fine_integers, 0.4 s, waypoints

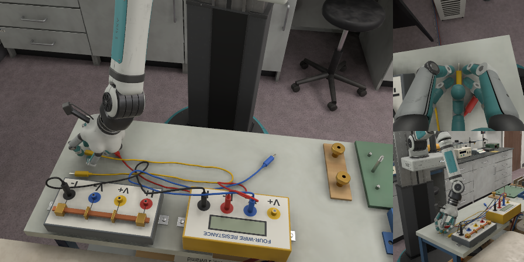R 604 -159 17, 3 -50 -86, -63 67 -41, 28, tips 0 -26 146, 25 -8 147, 11 14 146, 12 -17 93, -17 -6 146. Base. Camera 1047 287 739, -63 -22 -75, -34 94 1
60421,-15882,1686,9714,-27307,7511,2761,0,-2629,14622,2485,-777,14685,1119,1410,14627,1207,-1733,9336,-1671,-610,14621,0,0,0

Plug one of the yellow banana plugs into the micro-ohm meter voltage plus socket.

60439,-15943,1565,9707,-27310,7505,861,0,-2636,14623,2571,-867,14664,61,481,14158,1208,-1739,9310,-481,69,14155,-18,-1,0
